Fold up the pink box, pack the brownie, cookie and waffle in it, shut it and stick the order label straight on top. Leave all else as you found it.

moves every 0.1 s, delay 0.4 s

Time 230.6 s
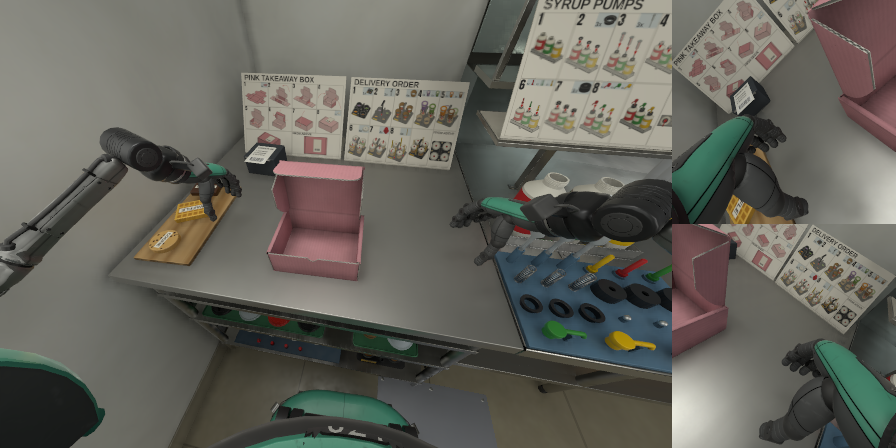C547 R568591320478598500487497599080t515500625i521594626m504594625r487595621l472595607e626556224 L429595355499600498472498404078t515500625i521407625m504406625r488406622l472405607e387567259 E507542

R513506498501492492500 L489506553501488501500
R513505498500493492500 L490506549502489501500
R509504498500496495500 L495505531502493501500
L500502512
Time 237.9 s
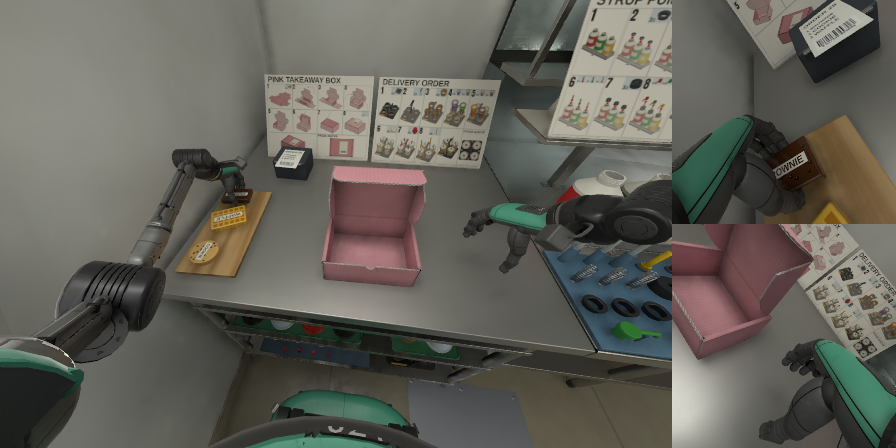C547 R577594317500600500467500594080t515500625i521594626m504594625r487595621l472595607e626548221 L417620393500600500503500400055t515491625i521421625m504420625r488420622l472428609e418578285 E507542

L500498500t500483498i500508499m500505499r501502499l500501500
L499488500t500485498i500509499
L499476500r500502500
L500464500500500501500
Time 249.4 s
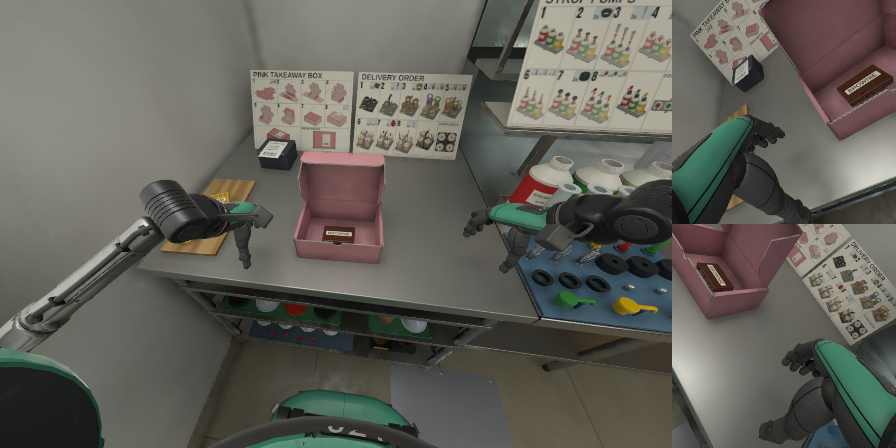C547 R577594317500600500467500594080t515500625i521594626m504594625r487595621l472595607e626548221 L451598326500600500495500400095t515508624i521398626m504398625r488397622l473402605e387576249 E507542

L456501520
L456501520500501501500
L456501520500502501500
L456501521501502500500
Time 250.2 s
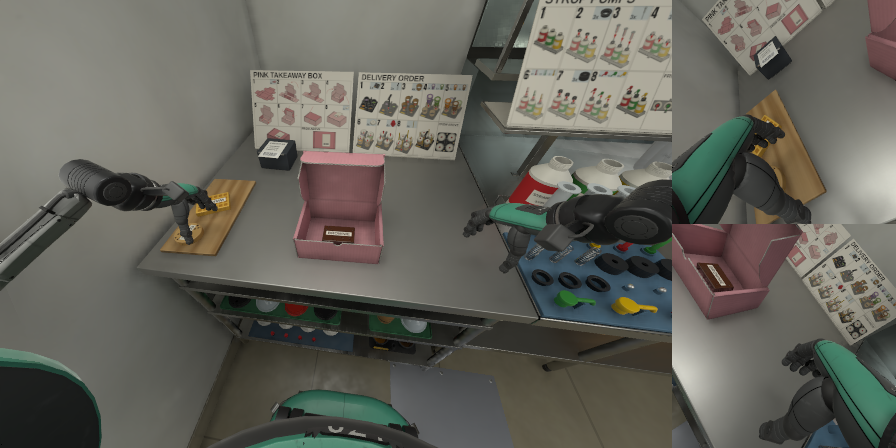C547 R577594317500600500467500594080t515500625i521594626m504594625r487595621l472595607e626548221 L413600343500600499489499401095t515508624i521398626m504398625r488397622l473402605e380567242 E507542

L489517505
hold
hold
hold
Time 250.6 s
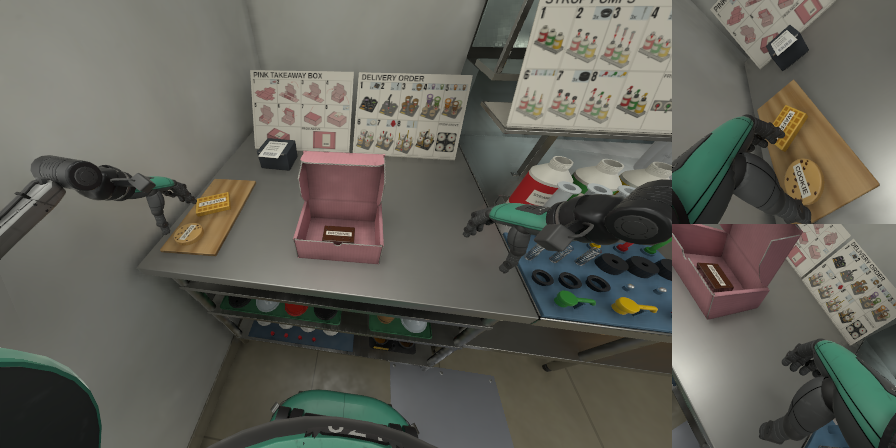C547 R577594317500600500467500594080t515500625i521594626m504594625r487595621l472595607e627548221 L396602351500600500487500401095t515508624i521398626m504398625r488397622l473402605e380565245 E507542

hold
hold
L501500500
hold
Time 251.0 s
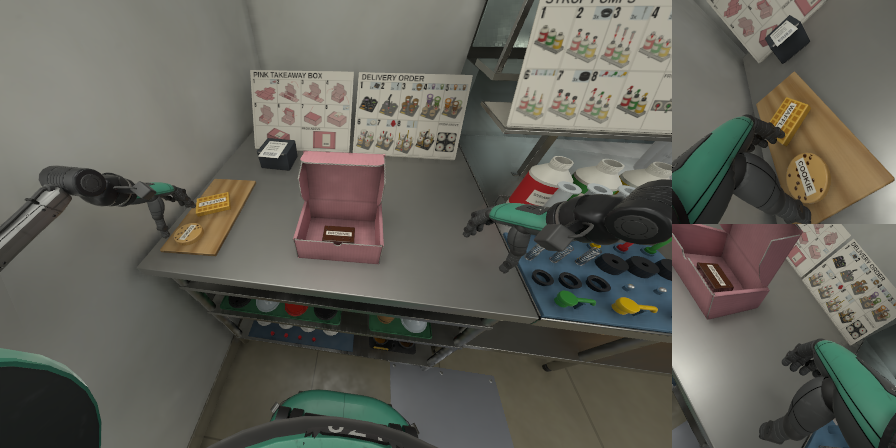C547 R577594317500600500467500594080t515500625i521594626m504594625r487595621l472595607e626548221 L393607352500600500487500401095t515508624i521398626m504398625r488397622l473402605e380566245 E507542

L501500500
hold
hold
hold
L498507500500493499500
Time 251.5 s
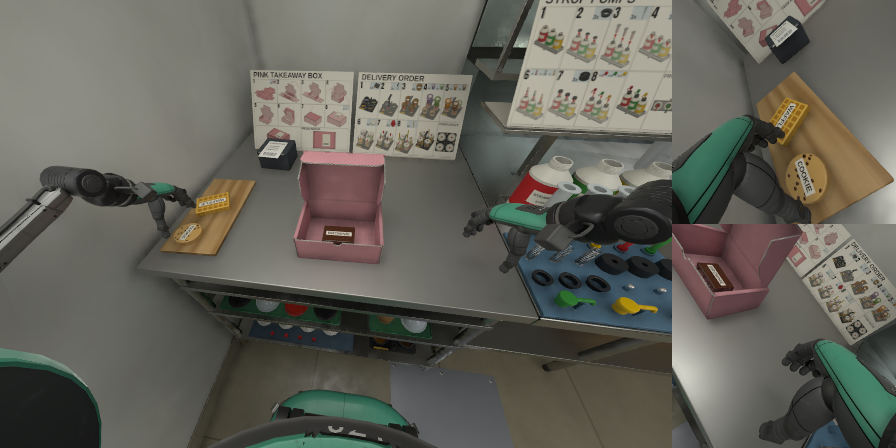C547 R577594317500600500467500594080t515500625i521594626m504594625r487595621l472595607e626548221 L394607352500600500487500401095t515508624i521398626m504398625r488397622l473402605e381566245 E507542

L497514501500486499500
L497517501500485500500
L498515501501487500500
L498515500500490500500
L499516500500494500500
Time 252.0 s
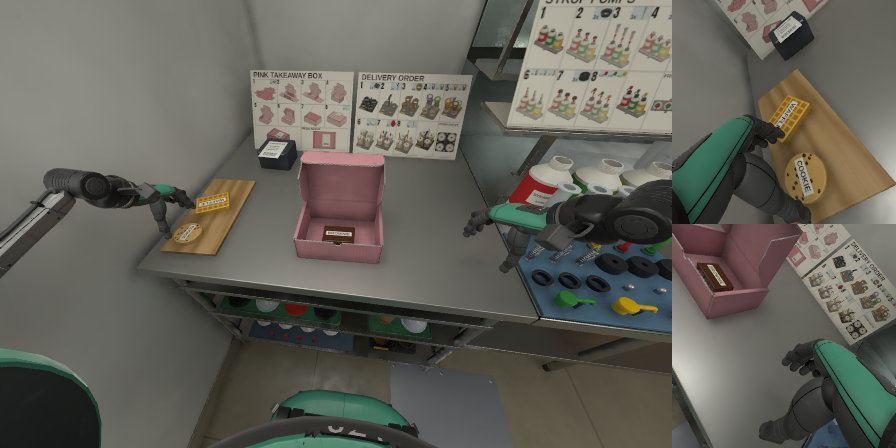C547 R577594317500600500467500594080t515500625i521594626m504594625r487595621l472595607e626548221 L393609352501600500494500400095t515508624i521398626m504398625r488397622l473402605e381567245 E507542

L499514500
L500513500
L500508500
L500503500
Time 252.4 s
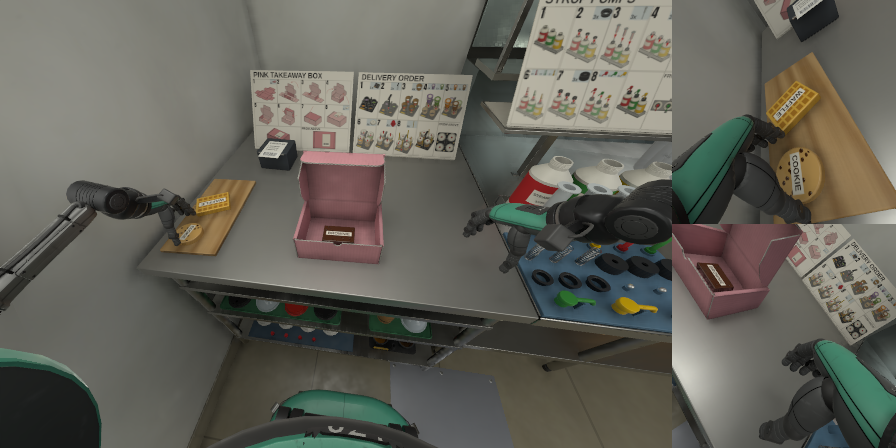C547 R577594317500600500467500594080t515500625i521594626m504594625r487595621l472595607e626548221 L392616353501600500511500401095t515508624i521398626m504398625r488397622l473402605e383571245 E507542

hold
hold
L499499499500499501500t500496501m500503500r500502500l500503502
Lt500494501i500502500m500505500r500504500l500505502
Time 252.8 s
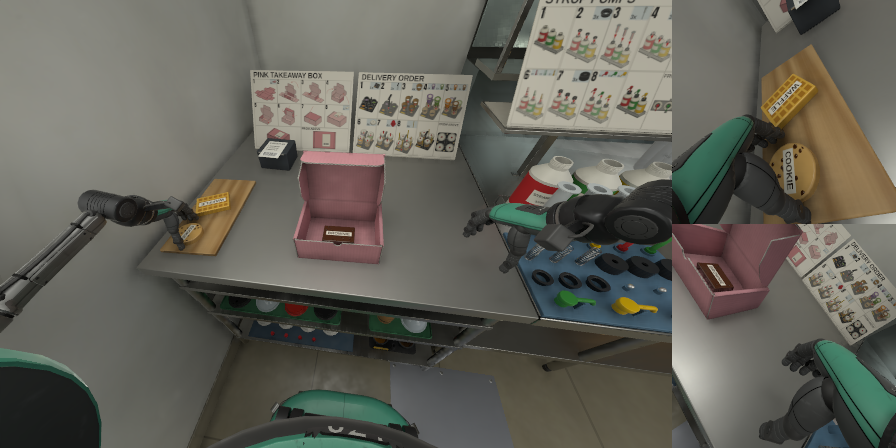C547 R577594317500600500467500594080t515500625i521594626m504594625r487595621l472595607e626548221 L392620353501600500512500401095t515508624i521398626m504398625r488397622l473402605e384573244 E507542

Lt500494500m500505500
Li500503500m500505500r500504500
Lt500497500i500504500m500505500r500504500l500505502
Lt500495500m500505500r500504500l500510502
Li500503500m500505500r500504500
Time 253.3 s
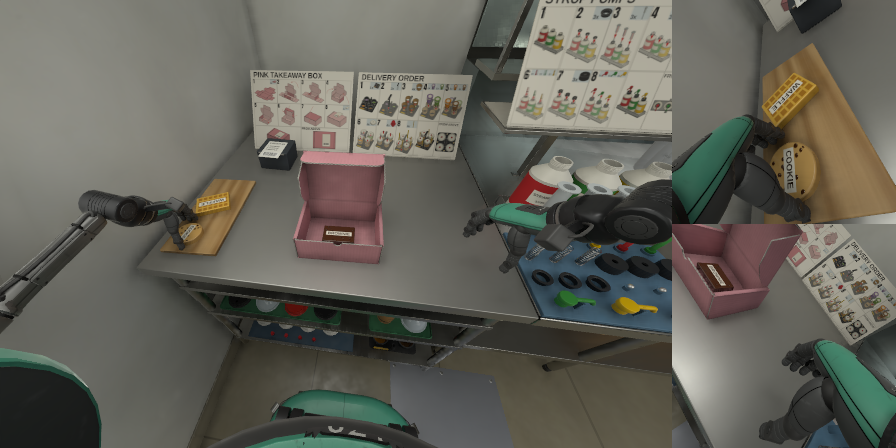C547 R577594317500600500467500594080t515500625i521594626m504594625r487595621l472595607e626548221 L392620352500600500513500401090t515505625i521399626m504401625r488399622l473405607e384573244 E507542

Lt500496500i500503500m500505500r500504500
Lt500496500m500505500r500504500l500504500
Lt500496500i500503500m500505500r500504500l500504500
L500500500t500501500m500499500r500504500l500504500
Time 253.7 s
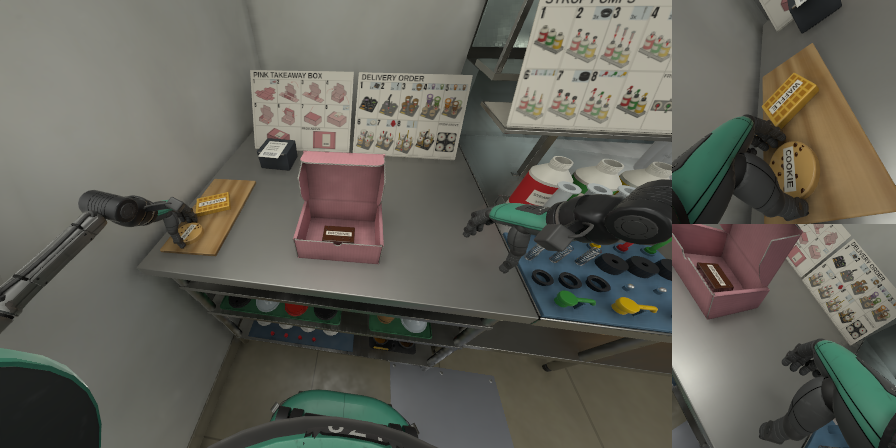C547 R577594317500600500467500594080t515500625i521594626m504594625r487595621l472595607e626548221 L392620352500600500513500401079t515500625i521404626m504407625r488404622l473412609e384573244 E507542

Li500503500m500499500r500504500l500504500
Lr500504500l500504500
Li500503500r500505500l500504500
Lt500497500i500499500m500501500r500501500l500489500
Lt500491500i500502500m500502500
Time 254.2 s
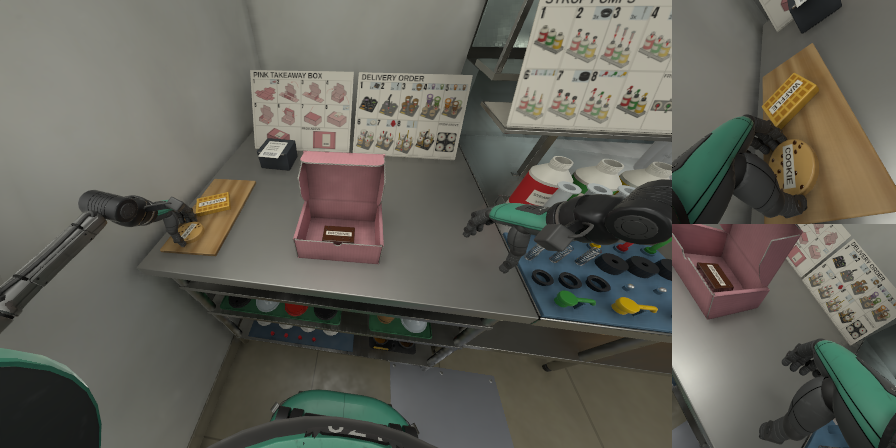C547 R577594317500600500467500594080t515500625i521594626m504594625r487595621l472595607e626548221 L392620352500600500513500401071t515496624i521409626m504411625r488411622l473420609e384573244 E507542

Lt501485500i500505500m500504499
Li500507500
Lt501486499i500510500m500507499r500501500l500502500
Lr500502500
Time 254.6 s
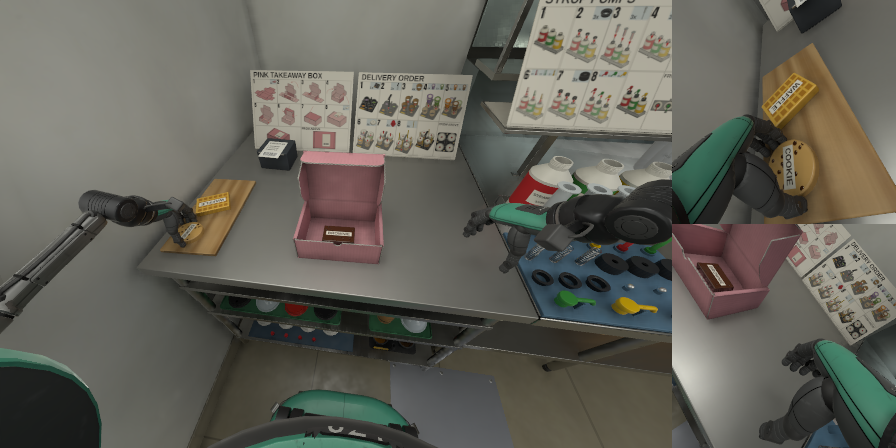C547 R577594317500600500467500594080t515500625i521594626m504594625r487595621l472595607e626548221 L392620352500600500513500401072t515497624i521410626m504411625r488416622l472421610e384573244 E507542

hold
L500497500t500486500
L500488500
L500476500499500500500
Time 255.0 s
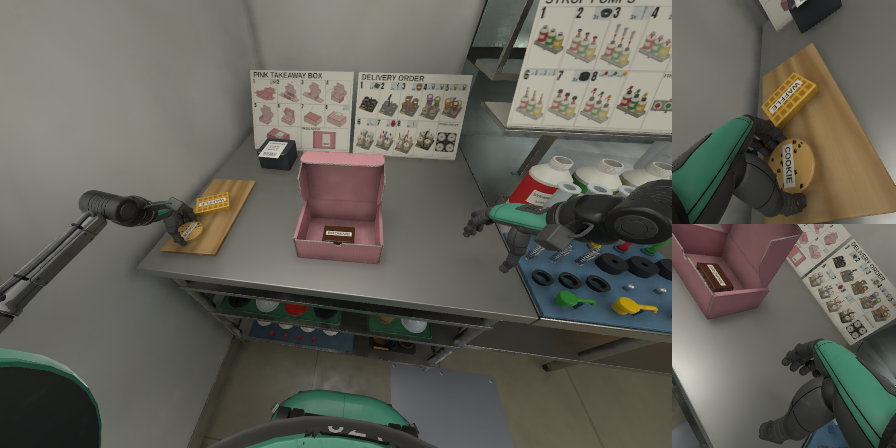C547 R577594317500600500467500594080t515500625i521594626m504594625r487595621l472595607e626548221 L392620352500600500513500401068t515494624i521410625m504412625r488415622l473414610e384573244 E507542

L501465500
L502459499
L509460497500501500500
L520467495500502500500
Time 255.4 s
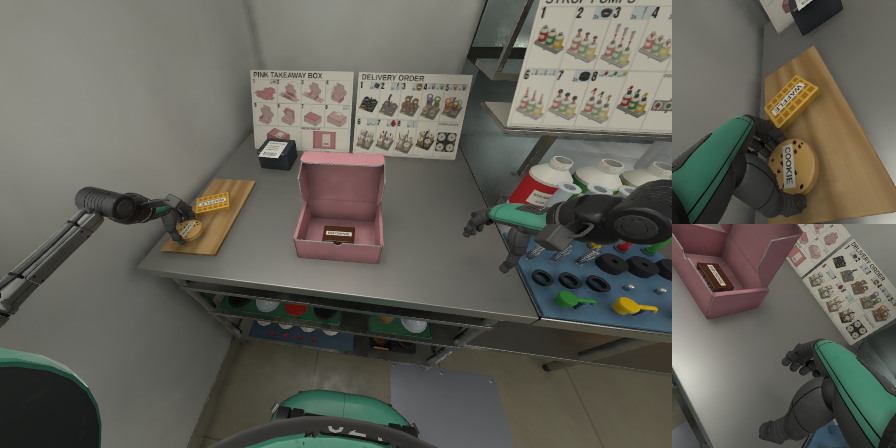C547 R577594317500600500467500594080t515500625i521594626m504594625r487595621l472595607e627548221 L392617352500600500513500401068t515494624i521410625m504412625r488416622l472414610e384572244 E507542

L534481491500503500500
L545493488500504500500
L551499486500504499500
L552499485500504499500
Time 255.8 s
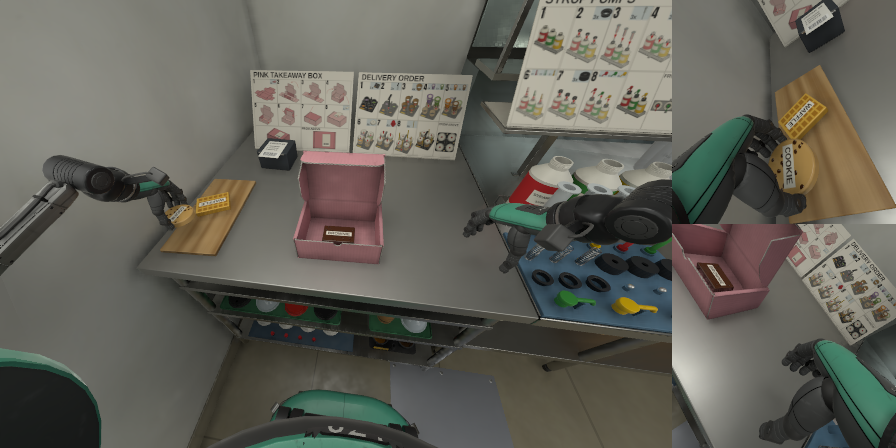C547 R577594317500600500467500594080t515500625i521594626m504594625r487595621l472595607e627548221 L395601352500600500512500401068t515494624i521410625m504412625r488416622l472414610e381567246 E507542

L552499485499505500500
L552499486499505500500
L552499486500505500500
L552500486500504499500
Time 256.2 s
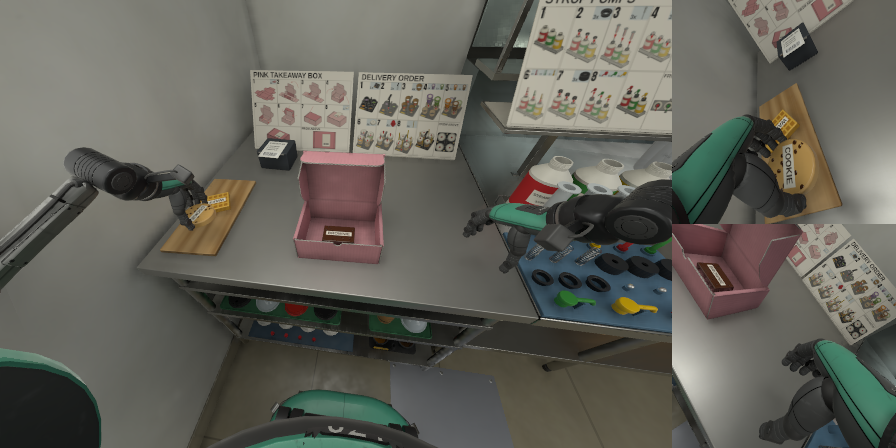C547 R577594317500600500467500594080t515500625i521594626m504594625r487595621l472595607e626548221 L414597347500600500507500400068t515494624i521410625m504412625r488416622l472414610e381568246 E507542

L551500486500504499500
L552499486500505500500
L552499486500505500500
L552499488499504499500
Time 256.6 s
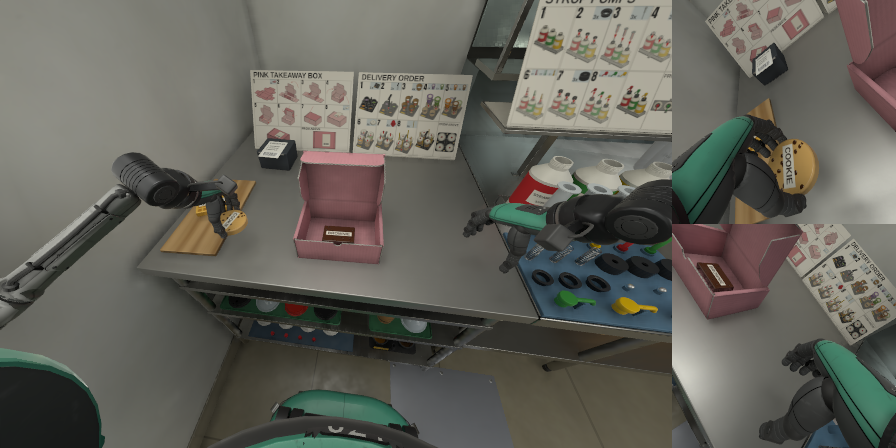C547 R577594317500600500467500594080t515500625i521594626m504594625r487595621l472595607e626548221 L437597340499600500500500400068t515494624i521410625m504412625r488416622l472414610e385571251 E507542

L552500492499503499500
L553500497
L552501502500501500500
L550501508
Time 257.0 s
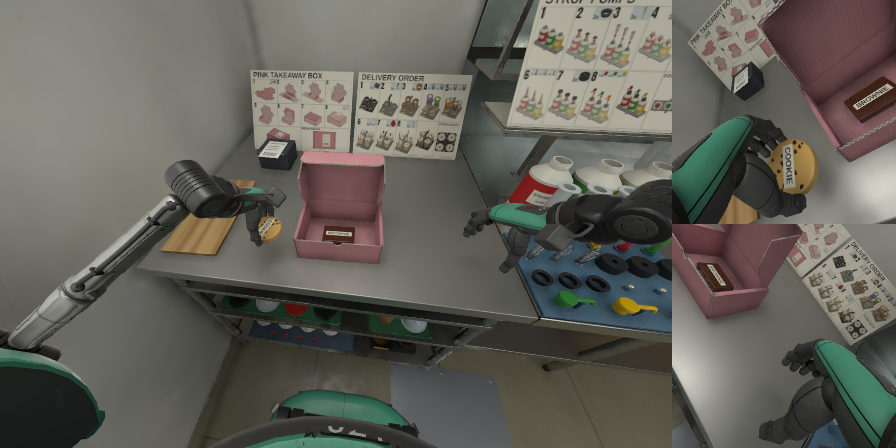C547 R577594317500600500467500594080t515500625i521594626m504594625r487595621l472595607e626548221 L459597334500600500494500400068t515494624i521410625m504412625r488416622l472414610e393578259 E507542

L545503518
L540505526
L532509531
L524513532
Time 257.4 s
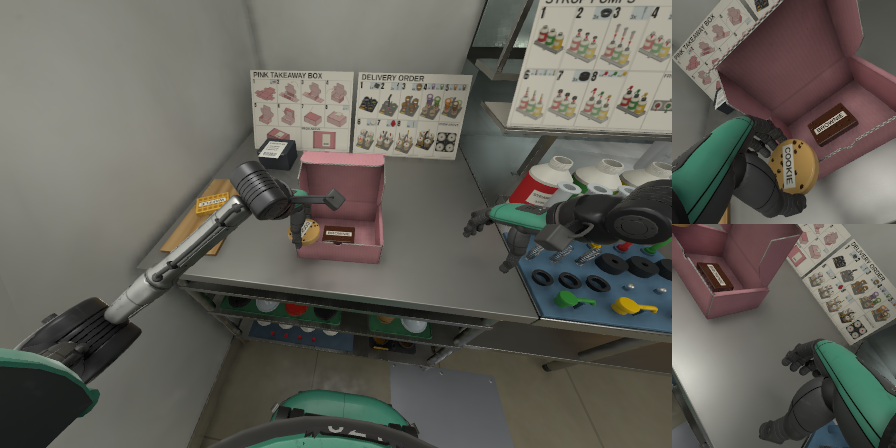C547 R577594317500600500467500594080t515500625i521594626m504594625r487595621l472595607e626548221 L482598334500600499491499400068t515494624i521410625m504412625r488416622l472414610e410585271 E507542

L515521524
L508527514
L502529506e497505494
L499527503501500499500
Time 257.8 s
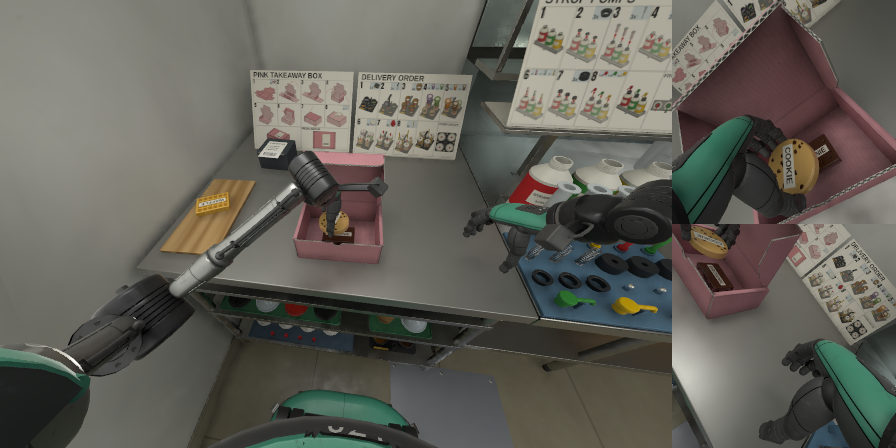C547 R577594317500600500467500594080t515500625i521594626m504594625r487595621l472595607e626548221 L498601345499600499491499400068t515494624i521410625m504412625r488416622l472414610e427586281 E507542

L498522501
L499516500
L499508500
hold
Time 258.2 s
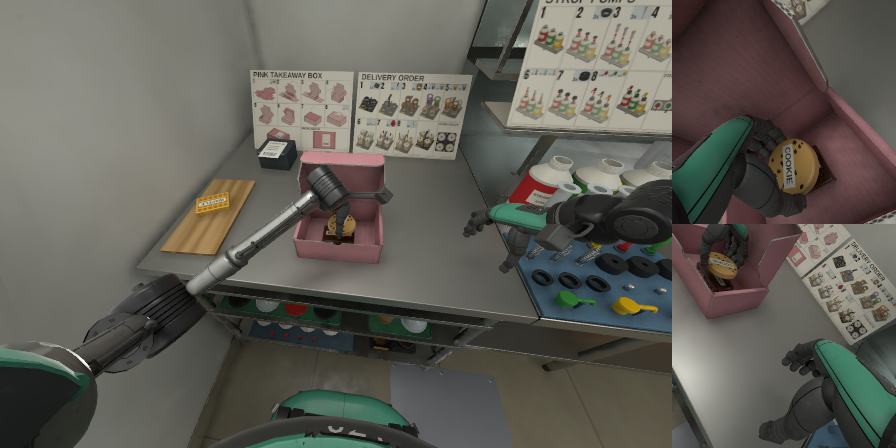C547 R577594317500600500467500594080t515500625i521594626m504594625r487595621l472595607e626548221 L501612351500600499491499400068t515494624i521410625m504412625r488416622l472414610e431586281 E507542

hold
hold
L500500500t500493500i499504500m501503500
Lt501500500i500501500m500501500
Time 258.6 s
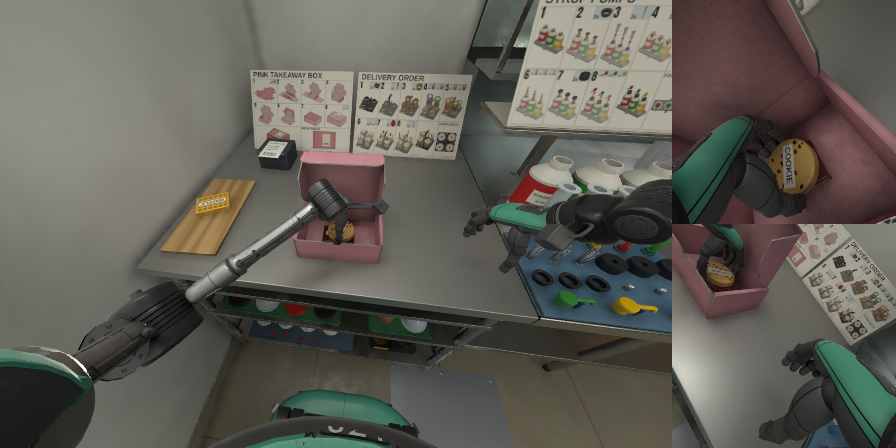C547 R577594317500600500467500594080t515500625i521594626m504594625r487595621l472595607e626548221 L501618351500600500491500400068t515494624i521410625m504412625r488416622l472414610e430588279 E507542

L500500499t500501500i500499500m500499500r500499500l500499500
Lt500501500i500498500m500498500r500498500
Lt500501500i500497500m500497500r500497500l500497500
Lt500502500i500497500m500497500r500496500l501499500
Lt500507500i500494500m500493500r500488500l500491497
Li500496500l500491496
hold
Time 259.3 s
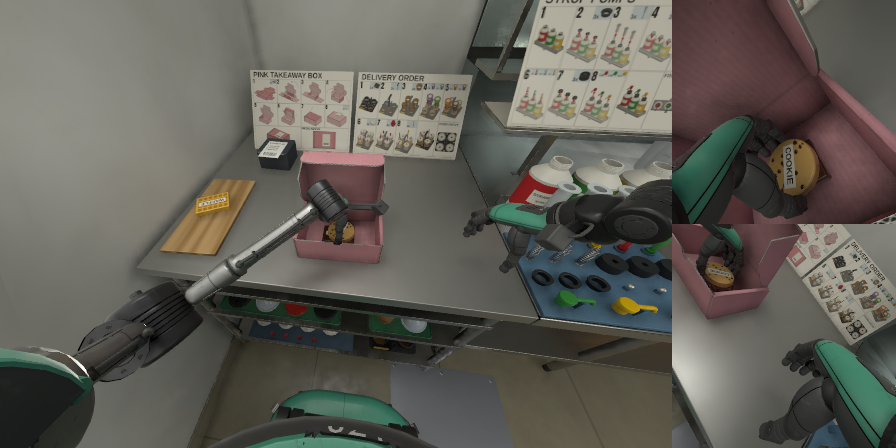C547 R577594317500600500467500594080t515500625i521594626m504594625r487595621l472595607e626548221 L501618351500600500491500400072t515497624i521408625m504411625r488415622l472413610e430588279 E507542

hold
hold
hold
hold
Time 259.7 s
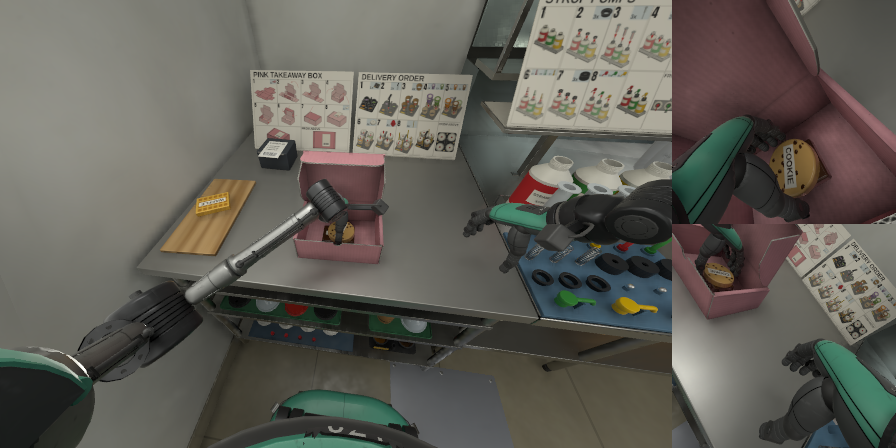C547 R577594317500600500467500594080t515500625i521594626m504594625r487595621l472595607e626548221 L501618351500600500491500400085t515503624i521403625m504404625r488404622l473405607e430588279 E507542

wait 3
L500482499t500504500i500496500m500495500r500495500l499493497
L499465498
L497461493i500497500l499494497
L492467487500500501500
L484476477
L475483468e474501488
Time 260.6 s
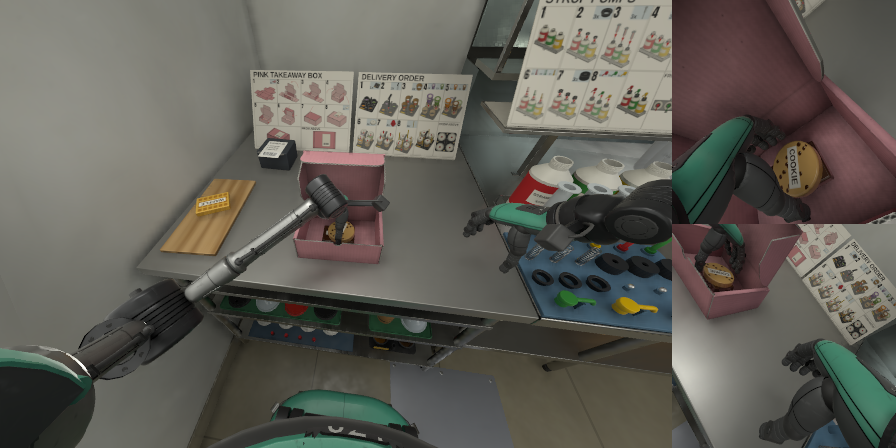C547 R577594317500600500467500594080t515500625i521594626m504594625r487595621l472595607e626548221 L501613350500600500491500400091t515507624i521400625m504401625r488400622l473403606e430588280 E507542

L466490467e465501482
L459494472e460499478
L453497482
L449498492499499500500
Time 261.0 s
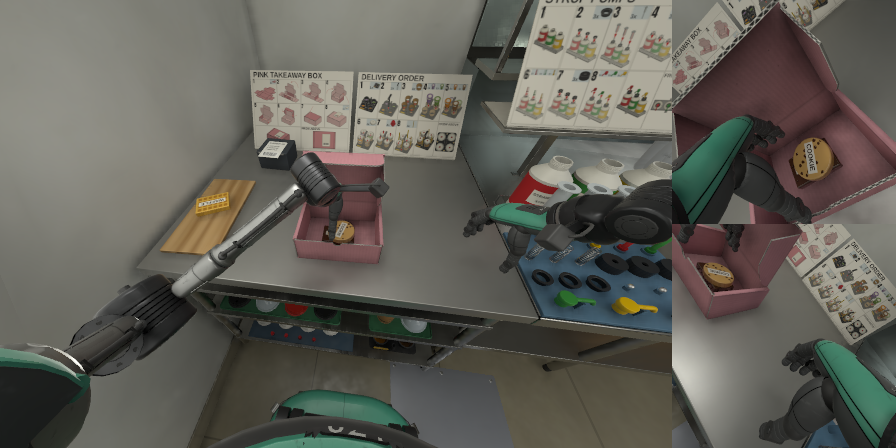C547 R577594317500600500467500594080t515500625i521594626m504594625r487595621l472595607e626548221 L496600343500600500491500400094t515508624i521398625m504399625r488398622l472401605e427586281 E507542

L448499503499498500500
L449500512500496500500
L452501522500494501500
L455501529500493501500
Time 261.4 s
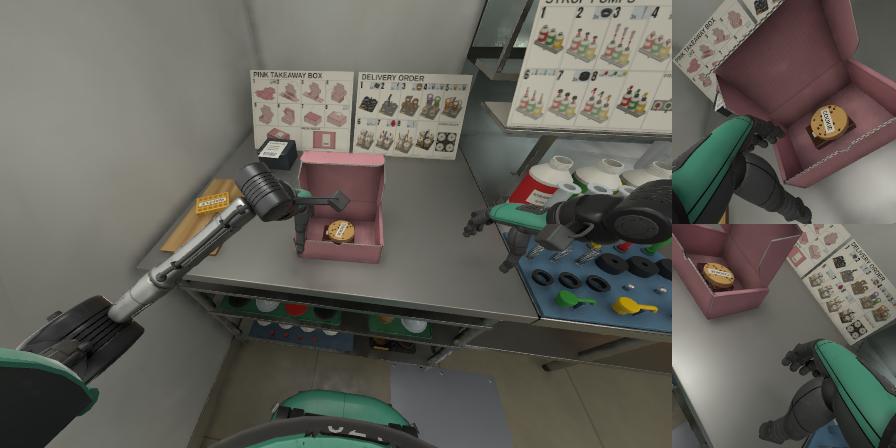C547 R577594317500600500467500594080t515500625i521594626m504594625r487595621l472595607e626548221 L478597333500600500491500400094t515508624i521398625m504399625r488398622l472401605e411585272 E507542

L456501533500492500500
L456502533500491500500
L456502533500491500500
L456501533500491500500
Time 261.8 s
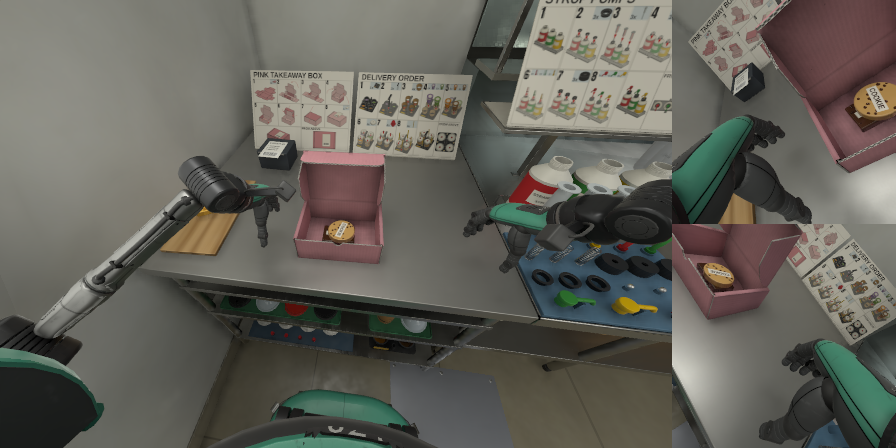C547 R577594317500600500467500594080t515500625i521594626m504594625r487595621l472595607e627548221 L457598340500600500498500400094t515508624i521398625m504399625r488398622l472401605e397580263 E507542

L456501534501491500500e498491508
L456501534501491501500
L456501533501491501500
L457502533501492500500
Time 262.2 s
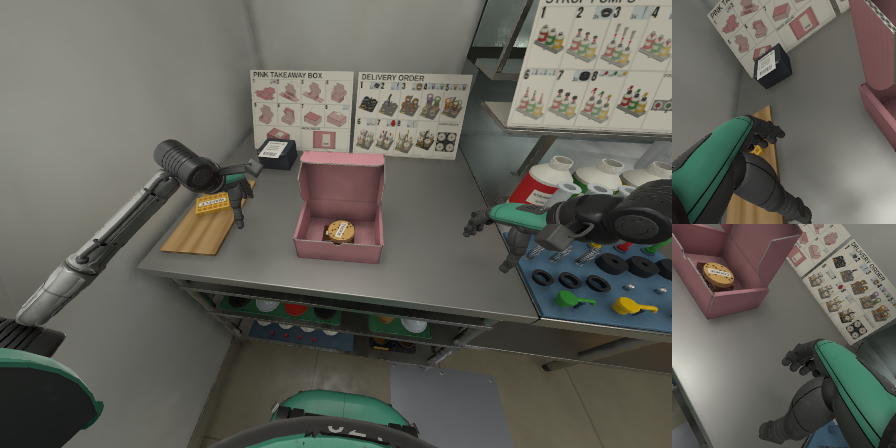C547 R577594317500600500467500594080t515500625i521594626m504594625r487595621l472595607e626548221 L438598354500600499511499401094t515508624i521398625m504399625r488398622l472401605e394576263 E507542

L457502534501492500500
L458504533501492501500
L466513526501493501500
L477522518500495501500
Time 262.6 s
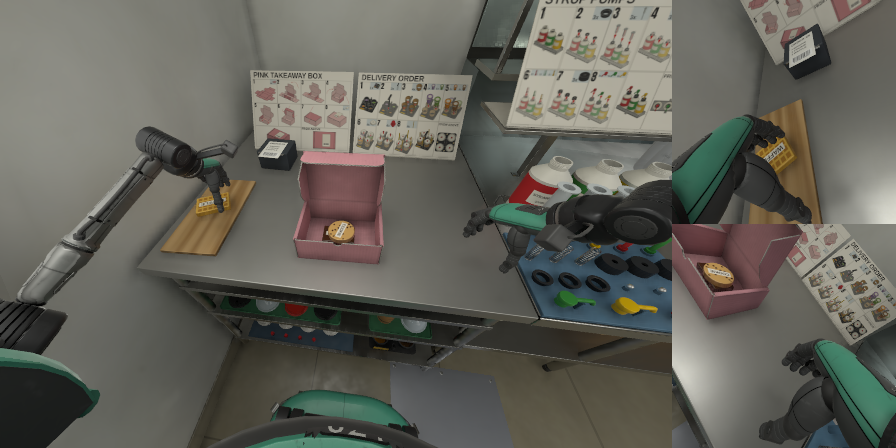C547 R577594317500600500467500594080t515500625i521594626m504594625r487595621l472595607e626548221 L418599369500600499523499403094t515508624i521398625m504399625r488398622l472401605e394573268 E507542

L489517510501497501500
L497506503501499501500
hold
L501500500
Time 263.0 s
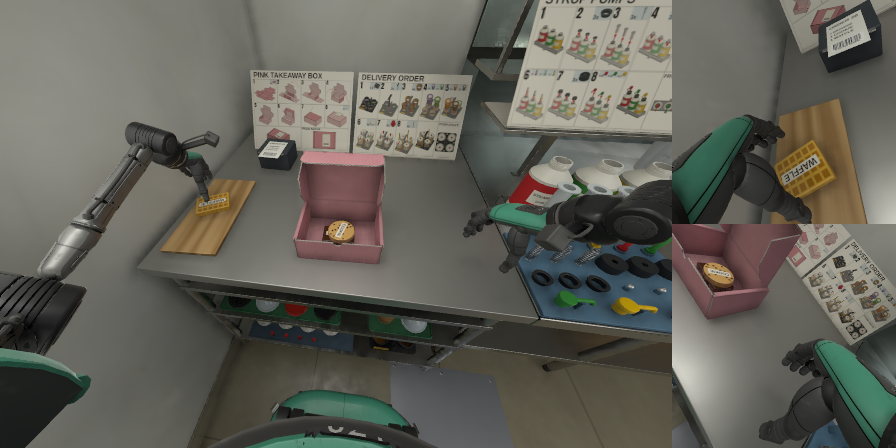C547 R577594317500600500467500594080t515500625i521594626m504594625r487595621l472595607e626548221 L402603381501600499534499406094t515508624i521398625m504398625r488398622l472401605e398571275 E507542

hold
hold
L497512502
L494523503500501500500
